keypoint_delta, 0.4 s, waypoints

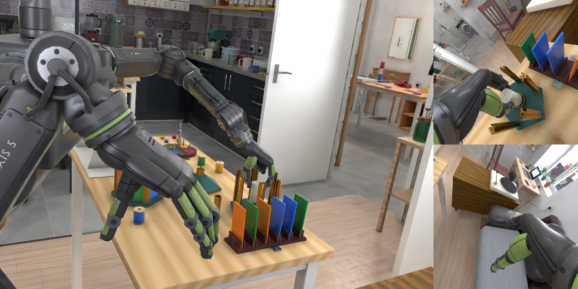R -46 254 443, 0 100 0, 100 0 4, 96, tips 15 -12 123, 21 106 124, 4 106 125, -13 107 122, -28 104 102. L 171 460 1160, 0 100 0, -100 -1 -6, 29, tips 15 -24 124, 24 -68 125, 7 -68 126, -10 -42 56, -22 -42 51. Base. Camera 1356, 3 29 96, 99 -10 0

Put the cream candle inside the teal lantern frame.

R499500500502500501502499501 L497506499521501503491499501t502483495i499508498m500510497r501500501l501501501 B500500500
